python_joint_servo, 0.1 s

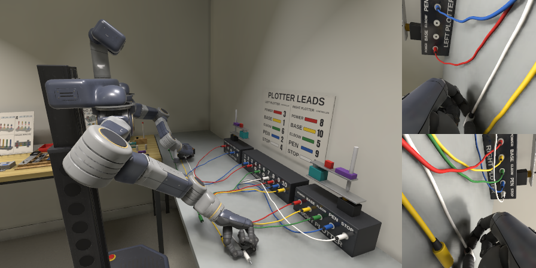R joints 88 88 -131 106 2 -51 60, 405 -517 3, 2 -66 -75, 100 0 3, 0, tips 17 36 105, 20 59 107, 7 45 63, -10 42 56, -22 41 51. L joints 40 69 -123 114 13 -107 74, 409 239 4, 2 66 -75, -100 -1 -3, 0, tips 17 -35 106, 19 -58 108, 6 -44 69, -10 -40 61, -21 -40 55. Torso joints 526. Base. Camera 154 -912 486, 29 92 -27, 95 -30 -1
right.servo_j([1.537, 1.529, -2.284, 1.858, 0.033, -0.894, 1.042])
right.gripper.move(0.000)
right.move_thumb(0.017, 0.036, 0.105)
right.move_index(0.020, 0.059, 0.107)
right.move_middle(0.007, 0.045, 0.063)
right.move_ring(-0.010, 0.042, 0.056)
right.move_little(-0.022, 0.041, 0.051)
left.servo_j([0.692, 1.202, -2.138, 1.998, 0.227, -1.862, 1.289])
left.gripper.move(0.000)
left.move_thumb(0.017, -0.035, 0.106)
left.move_index(0.019, -0.058, 0.108)
left.move_middle(0.006, -0.044, 0.069)
left.move_ring(-0.010, -0.040, 0.061)
left.move_little(-0.021, -0.040, 0.055)
torso.move(0.526)
base.move(0.000, 0.000, 0.000)

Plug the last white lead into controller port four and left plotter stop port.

right.servo_j([1.556, 1.562, -2.295, 1.911, 0.014, -0.931, 1.053])
right.move_thumb(0.019, 0.051, 0.096)
right.move_index(0.021, 0.044, 0.098)
right.move_middle(0.007, 0.044, 0.063)
right.move_ring(-0.010, 0.043, 0.056)
right.move_little(-0.022, 0.042, 0.050)
left.servo_j([0.685, 1.232, -2.115, 2.023, 0.261, -1.879, 1.285])
left.move_thumb(0.019, -0.052, 0.097)
left.move_index(0.022, -0.042, 0.098)
left.move_middle(0.006, -0.044, 0.066)
left.move_ring(-0.010, -0.040, 0.058)
left.move_little(-0.021, -0.040, 0.053)
